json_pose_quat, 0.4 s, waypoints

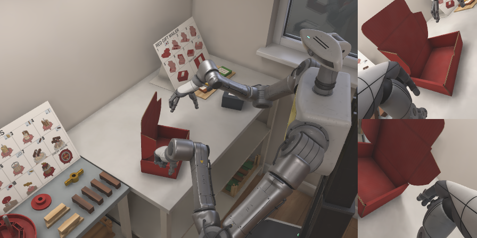R 613 -226 127, 0 0 -100, 91 41 0, 103, tips 9 -10 133, 25 112 135, 6 107 135, -12 106 133. L 555 172 127, 0 0 -100, -81 59 0, 16, tips 15 -28 134, 16 -73 135, 7 -47 80, -11 -43 72. Base. Camera 188 1140 1257, 24 -73 -64, -95 -32 1
{"right": {"position": [0.613, -0.226, 0.127], "rotation": [0.000, 0.544, 0.839, 0.000], "gripper": 0.103, "thumb": [0.009, -0.010, 0.133], "index": [0.025, 0.112, 0.135], "middle": [0.006, 0.107, 0.135], "ring": [-0.012, 0.106, 0.133]}, "left": {"position": [0.555, 0.172, 0.127], "rotation": [0.000, -0.453, 0.891, 0.002], "gripper": 0.016, "thumb": [0.015, -0.028, 0.134], "index": [0.016, -0.073, 0.135], "middle": [0.007, -0.047, 0.080], "ring": [-0.011, -0.043, 0.072]}, "base": [0.000, 0.000, 0.000]}

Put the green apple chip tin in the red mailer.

{"right": {"position": [0.610, -0.254, 0.127], "rotation": [0.000, 0.564, 0.826, -0.001], "gripper": 0.093, "thumb": [0.010, -0.003, 0.134], "index": [0.025, 0.108, 0.135], "middle": [0.006, 0.108, 0.135], "ring": [-0.011, 0.107, 0.131]}, "left": {"position": [0.555, 0.173, 0.127], "thumb": [0.014, -0.028, 0.134], "index": [0.016, -0.074, 0.135]}}
